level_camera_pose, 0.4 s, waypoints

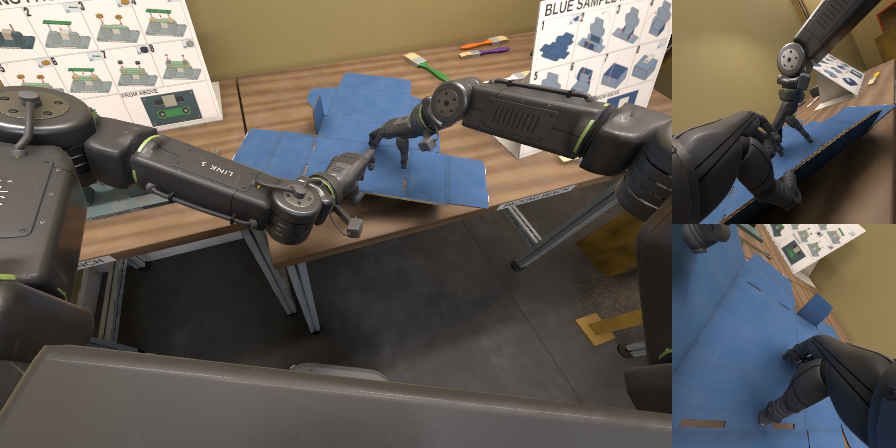R 125 454 478, 1 100 1, -81 0 58, 75, tips 12 -1 106, 17 84 106, 2 88 104, -10 86 102, -23 84 88. L 62 399 350, 45 82 36, -32 53 -79, 26, tips 11 -13 90, 13 -68 91, 5 -37 62, -8 -34 55, -18 -33 50. Base. Head 6 57. Camera 468, 0 84 54, 100 0 0
R531613369501600501419500558075t500500500i500500500m500500500r500500500l500500500 L515600338545582536468553421026t500500500i500500500m500500500r500500500l500500500 B500500500 E500500

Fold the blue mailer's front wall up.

R532617369500600500418500558079t501495499m502497501l500501500 L511600352532594508455523414025t498500499
